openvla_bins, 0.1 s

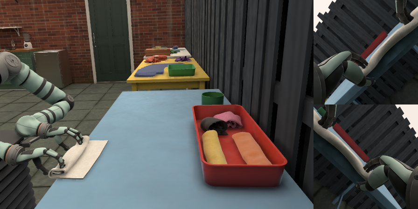R -326 210 811, 65 74 19, 76 -61 -22, 40, tips 12 13 104, 18 66 105, 4 66 105. L -318 160 973, 65 74 19, -76 61 23, 40, tips 12 -13 104, 17 -66 106, 3 -66 105. Base. Camera 425, -4 -96 -29

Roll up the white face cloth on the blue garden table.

128 128 128 128 128 128 107 128 130 128 128 126 128 128 126 128 128 128 128 128 128 128 104 128 126 128 128 130 127 128 129 127 128 128 128
